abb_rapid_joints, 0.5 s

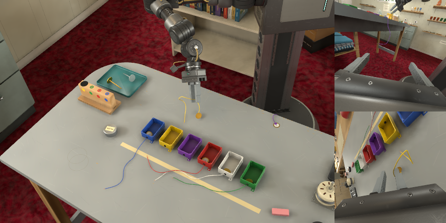R joints 87 101 -97 133 -42 -27 -12, 419 -513 934, 68 -2 -73, -63 -53 -57, 24. L joints 52 38 -98 69 -9 60 -143, 473 137 745, -14 -98 -13, -99 14 -3, 110. Torso joints 697. Camera 1514 -609 2062, -68 -2 -73, 7 99 -8
T_ROB_R: MoveAbsJ [86.7,100.9,-97.2,133.0,-42.0,-27.4,-12.3], vmax, fine, tool0;
T_ROB_R: g_MoveTo 24.0;
T_ROB_L: MoveAbsJ [51.7,38.3,-98.1,69.2,-8.5,59.8,-143.0], vmax, fine, tool0;
T_ROB_L: g_MoveTo 110.0;
Set_torso [697.0];

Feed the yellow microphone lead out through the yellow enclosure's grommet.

T_ROB_R: MoveAbsJ [89.6,84.5,-84.0,128.5,-77.8,-20.6,-36.3], vmax, fine, tool0;
T_ROB_R: g_MoveTo 16.0;
